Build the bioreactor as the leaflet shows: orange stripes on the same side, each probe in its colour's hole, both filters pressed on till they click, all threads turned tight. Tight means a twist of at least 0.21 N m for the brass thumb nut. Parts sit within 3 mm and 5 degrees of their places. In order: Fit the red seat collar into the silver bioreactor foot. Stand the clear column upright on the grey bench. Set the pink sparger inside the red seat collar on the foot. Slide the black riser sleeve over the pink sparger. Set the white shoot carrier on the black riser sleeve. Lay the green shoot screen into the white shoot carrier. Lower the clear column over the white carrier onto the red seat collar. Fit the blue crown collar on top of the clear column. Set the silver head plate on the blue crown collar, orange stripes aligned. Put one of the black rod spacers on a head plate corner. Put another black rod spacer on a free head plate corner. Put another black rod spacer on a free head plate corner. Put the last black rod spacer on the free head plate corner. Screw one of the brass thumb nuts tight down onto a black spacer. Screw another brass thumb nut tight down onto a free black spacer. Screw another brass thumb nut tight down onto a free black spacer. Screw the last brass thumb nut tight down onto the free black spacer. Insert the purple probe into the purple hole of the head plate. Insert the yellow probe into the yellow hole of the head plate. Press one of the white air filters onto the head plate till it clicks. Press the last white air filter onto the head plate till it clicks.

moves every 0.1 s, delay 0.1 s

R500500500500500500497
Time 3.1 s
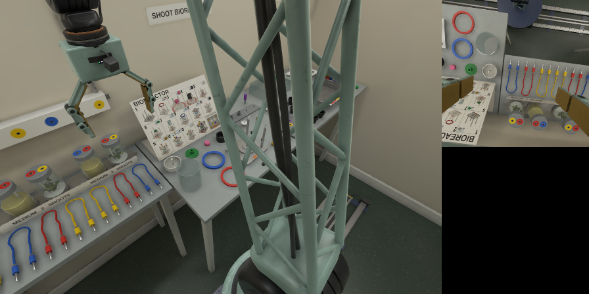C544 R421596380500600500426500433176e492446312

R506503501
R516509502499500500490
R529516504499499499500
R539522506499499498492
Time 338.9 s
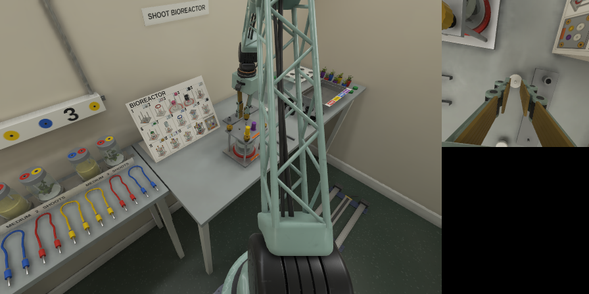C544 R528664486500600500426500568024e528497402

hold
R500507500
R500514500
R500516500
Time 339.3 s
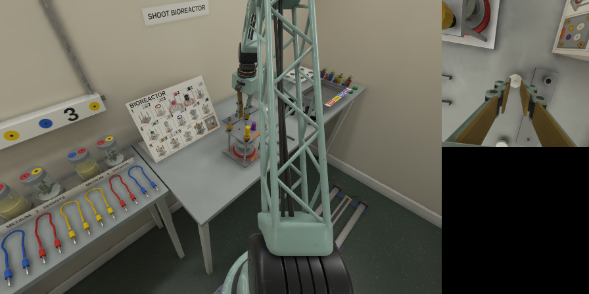C544 R528664487500600500427500568024e528497402

R500512500
R500510500
R500510500
hold
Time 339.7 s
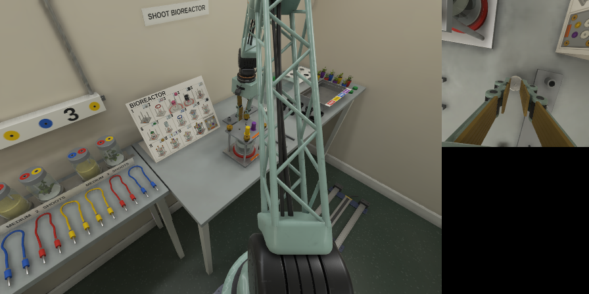C544 R528670487500600500427500568024e528501405

R500501500
hold
R500500500500500500476
hold
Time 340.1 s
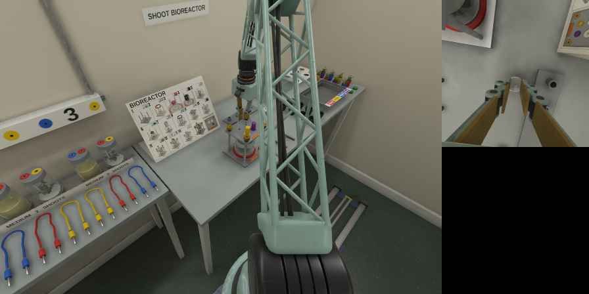C544 R528672487500600500427500568024e528501405

hold
hold
hold
hold
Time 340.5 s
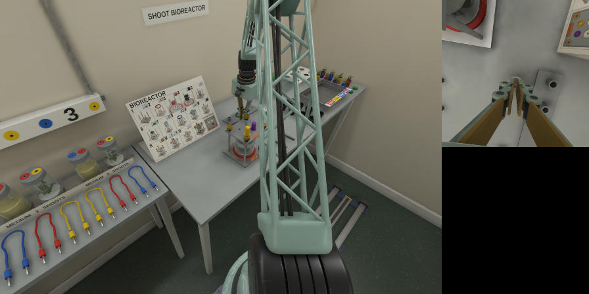C544 R528672487500600500427500568005e528501405

hold
hold
R500490500
R500478500
R500463498
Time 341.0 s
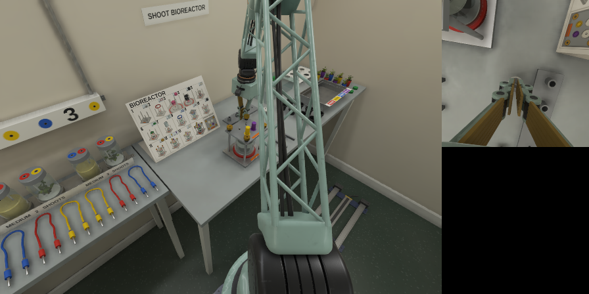C544 R528669486500600500427500568005e528500404

R500455497
R500449493
R499449490
R499452484
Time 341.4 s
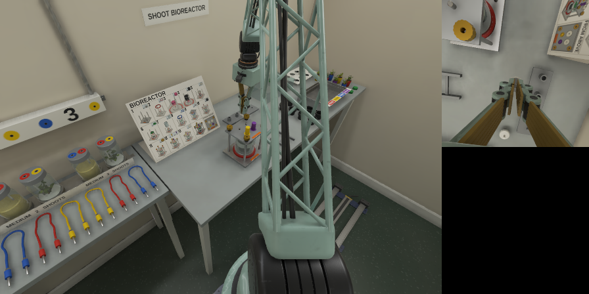C544 R528649485500600502427499568005e528489395

R500454478
R500458471
R499462466
R499470460498499500500
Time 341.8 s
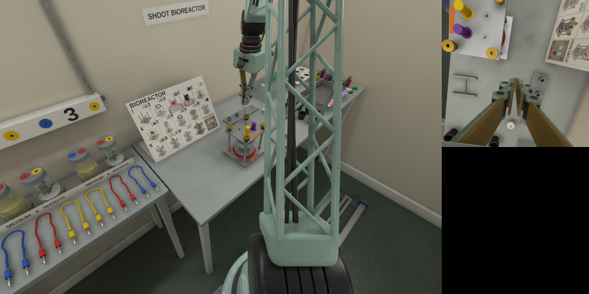C544 R528630474500600502427499568005e528476381

R499477455
R499487451
R499496451
R499507457
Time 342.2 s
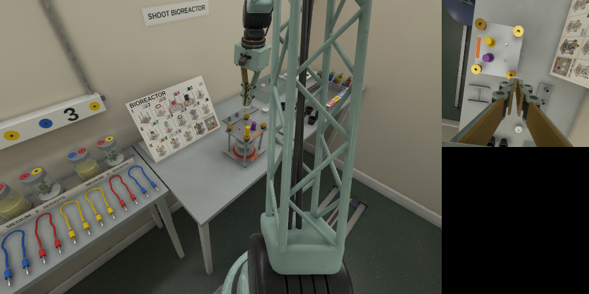C544 R528621455500600502426498567005e528463363

R499514466497499500500
R499517480
R499515491
R500509497
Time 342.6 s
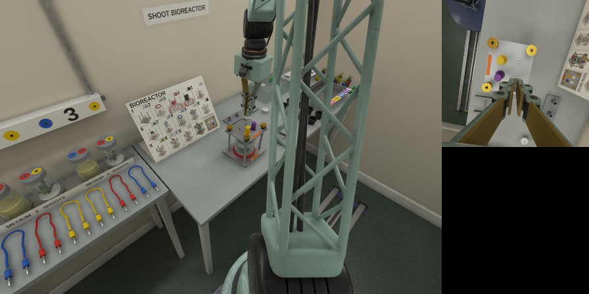C544 R527627443500600501425500566005e528459357

hold
hold
hold
R500505500
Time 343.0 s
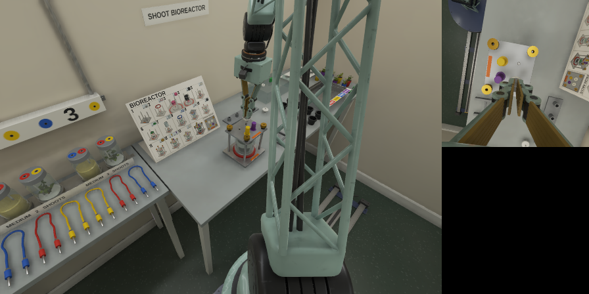C544 R527628442500600500425500567005e528460359

R499509500
R499510501
R500507500
R500507500
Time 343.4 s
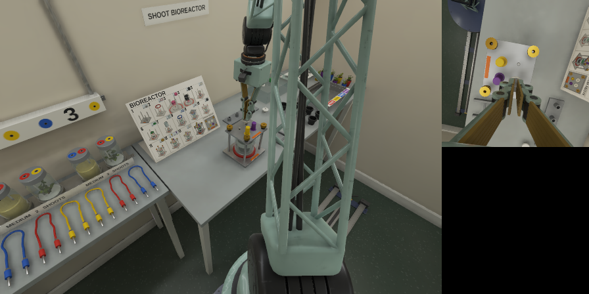C544 R527631442500600500425500567005e528461361

R500509500
R500510501
R500509500
R500512500
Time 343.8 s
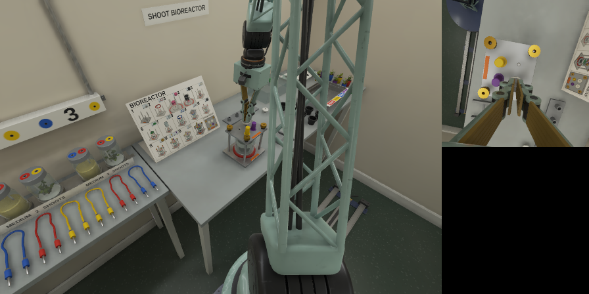C544 R527634442500600500425500567005e528463363

R500515501
hold
hold
R500509500
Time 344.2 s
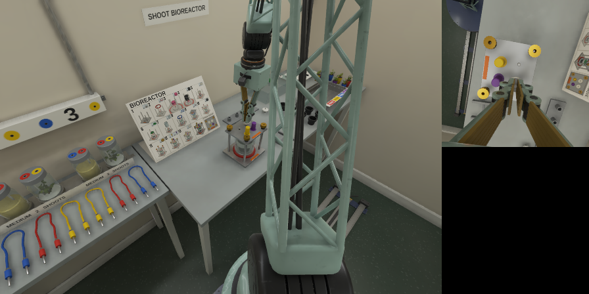C544 R527635442500600500425500567005e528463363

R500505500
R500503500
R500501500
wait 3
R500499501
hold
R500498500
hold
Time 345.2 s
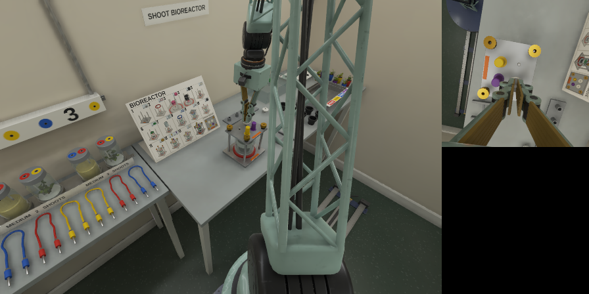C544 R527635442500600500425500567005e528463363

hold
R500498501500500500513
hold
hold
hold
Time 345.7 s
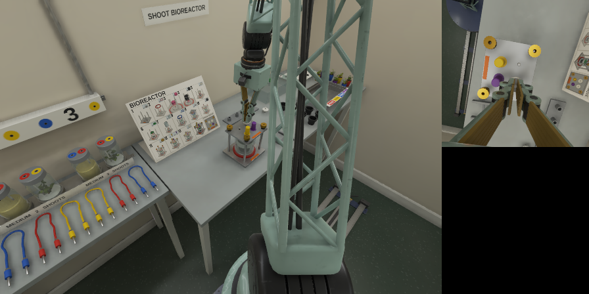C544 R527635442500600500425500567005e528463363

hold
hold
R500496499
R500487499
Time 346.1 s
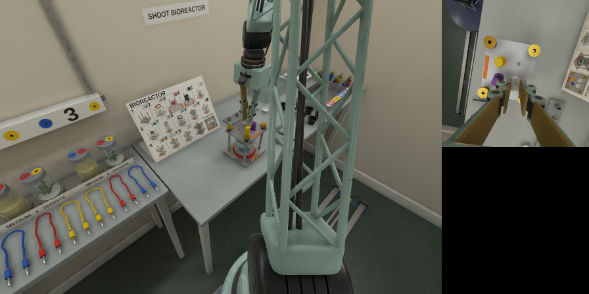C544 R527634442500600500425500567019e528463362

R502482504
R506484512
R512492525
R519500537
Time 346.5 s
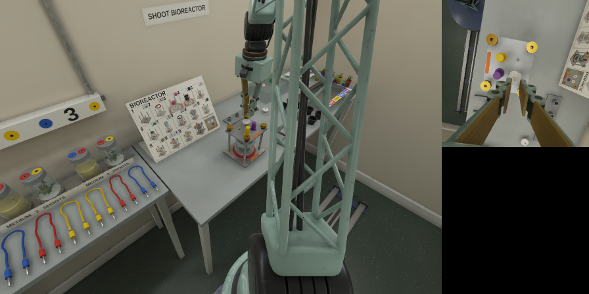C544 R529628446500600500425500567019e529461360

R523508546500500500503
R524513549
R524515549501501500504
R525517549
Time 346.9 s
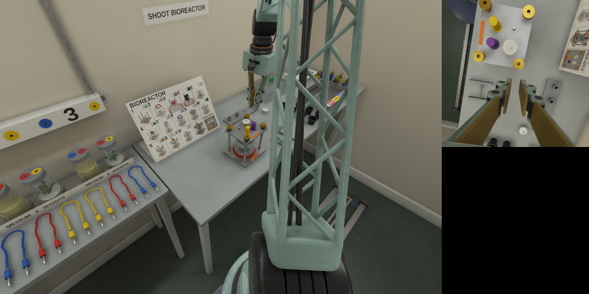C544 R538630465500600499425501567019e533470373

R525519548502500499506
R524520547
R524521548
R523522547
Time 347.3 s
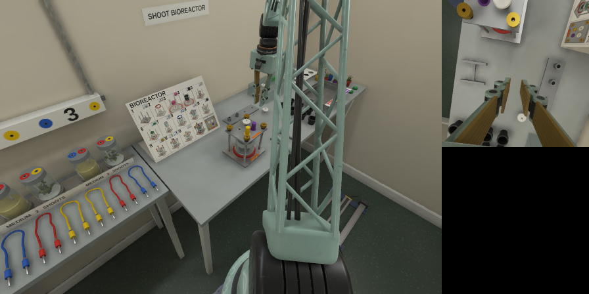C544 R548638485500600498426501567025e539484389

R524523547503501499500
R524524546
R523526546
R522528546
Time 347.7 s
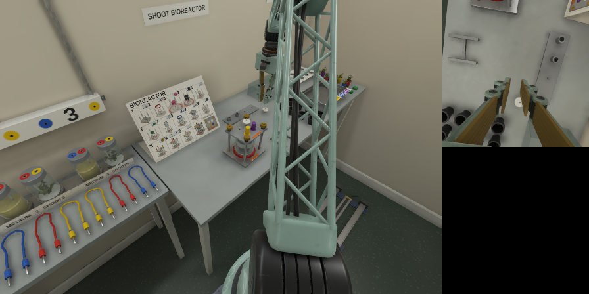C544 R558647505500600498426501568025e545501404

R521529542
R518529536
R513526526
R507521516
